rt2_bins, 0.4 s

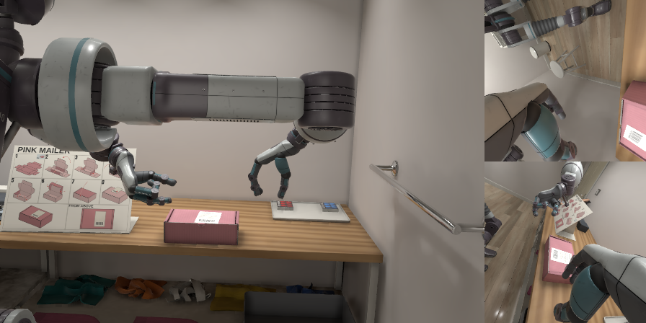R 506 -607 979, 0 0 -100, 41 91 0, 55, tips 21 21 153, 30 96 154, 6 96 154. L 430 -303 988, 8 -97 -22, 88 -3 47, 35, tips 21 -20 153, 22 -96 155, 9 -55 93. Base. Camera -953 -530 1329, 98 1 -17, 1 -100 3

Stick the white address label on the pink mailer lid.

1 128 128 128 128 128 128 136 128 128 128 128 128 128 128 128 128 128 128 128 128 128 128 181 128 128 128 128 128 128 128 128 128 128 128 128
